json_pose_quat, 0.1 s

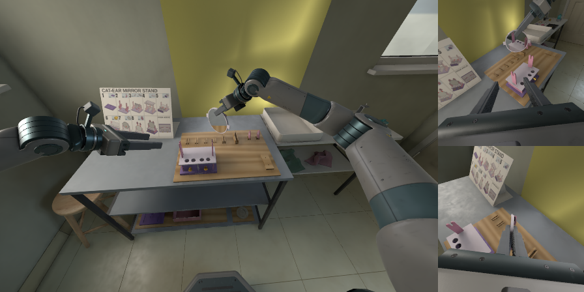R 770 -33 237, 52 48 -70, 68 -73 1, 7. L 568 224 238, 60 -54 -59, -66 -75 1, 70. Base. Head -3 42. Camera 139 -3 591, 74 -4 -67, -5 -100 0
{"right": {"position": [0.770, -0.033, 0.237], "rotation": [0.139, -0.858, -0.338, -0.360], "gripper": 0.007}, "left": {"position": [0.568, 0.224, 0.238], "rotation": [0.164, 0.834, -0.312, 0.424], "gripper": 0.070}, "base": [0.000, 0.000, 0.000], "head": [-0.053, 0.733]}

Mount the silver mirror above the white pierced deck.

{"right": {"position": [0.739, 0.020, 0.255], "rotation": [0.203, -0.785, -0.485, -0.328], "gripper": 0.000}, "left": {"rotation": [0.163, 0.834, -0.312, 0.424]}, "head": [-0.051, 0.734]}
